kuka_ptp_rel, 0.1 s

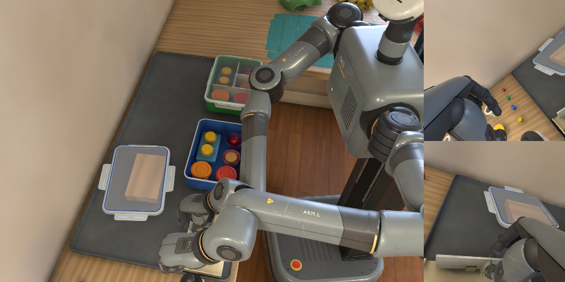R joints 80 -11 -83 54 46 -89 130, 561 230 54, 6 19 -98, 75 -66 -8, 0, tips 16 37 123, 24 56 125, 6 44 70, -13 40 62. L joints 99 105 -98 108 103 -48 6, 581 419 265, 0 1 -100, -97 26 0, 10, tips 17 -28 123, 25 -65 125, 6 -44 75, -13 -40 67. Torso joints 623. Camera 549 785 1126, -5 -63 -78, -100 7 0

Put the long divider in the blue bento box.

R: SET_middle({middle_x 0.0, middle_y 0.0, middle_z -1.2})
R: SET_ring({ring_x 0.0, ring_y 0.0, ring_z -1.2})
L: GRIP(10.3)
